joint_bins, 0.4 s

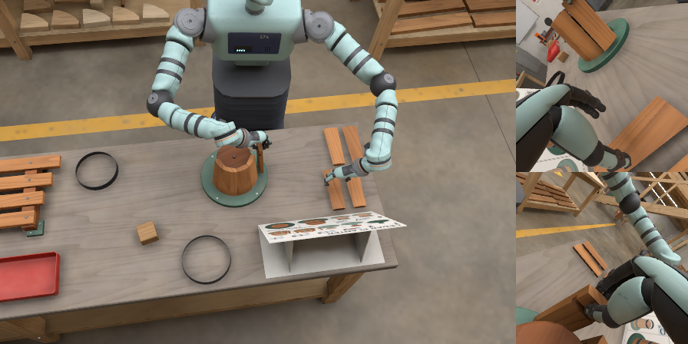R joints 76 35 -46 86 133 -90 -20, 481 14 1002, -5 16 -99, -28 95 17, 10, tips 13 27 104, 17 50 105, 3 50 105. L joints 63 62 -50 68 141 -89 -47, 563 296 895, 0 -3 -100, -11 99 -3, 61, tips 13 -2 105, 18 -76 105, 3 -76 105. Torso joints 226. Base. Camera 1271 -78 2381, -45 5 -89, 3 100 4

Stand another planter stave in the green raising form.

128 128 128 128 128 128 128 0 126 128 128 128 128 128 128 128 128 128 127 127 125 128 128 126 195 128 128 128 128 128 128 128 128 128 128 128 128 128
